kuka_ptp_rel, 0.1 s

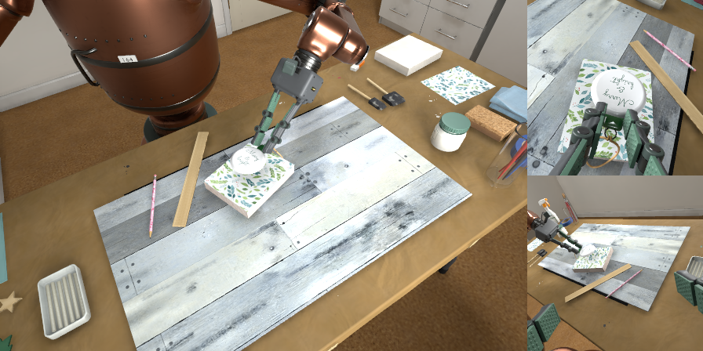R joints 46 39 -3 105 -77 90 -30, 511 -74 300, -2 88 -48, 99 -4 -12, 138. L joints -41 43 47 128 -84 68 -45, 329 431 102, 59 -37 -71, -53 -85 0, 25. Torso joints 282. Camera 846 586 626, -61 -19 -77, -24 97 -6

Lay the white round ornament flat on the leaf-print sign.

L: PTP_REL {A1 0.31, A2 -0.37, A3 -1.02, A4 -0.49, A5 -0.66, A6 -0.40, A7 -0.62}
L: GRIP(16.0)
